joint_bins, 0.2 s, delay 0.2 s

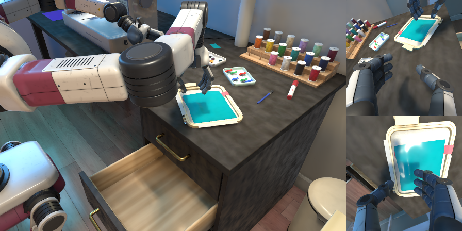R joints 141 56 81 91 -84 -92 66, 696 -360 453, 4 -2 -100, 85 -53 4, 44, tips 0 -32 145, 23 30 147, 0 30 147, -23 30 147. L joints 133 22 80 88 106 27 -128, 754 -114 477, 28 -78 -56, -92 -6 -38, 52, tips 0 36 145, 23 -34 147, 0 -34 147, -23 -34 146. Torso joints 22. Camera 158 -850 889, 54 59 -61, 74 -67 0

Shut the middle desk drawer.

129 128 129 129 131 125 129 88 128 128 128 128 128 128 128 128 128 128 128 128 128 128 128 128 128 128 129 107 128 128 128 128 128 128 128 128 128 128 128 128 128
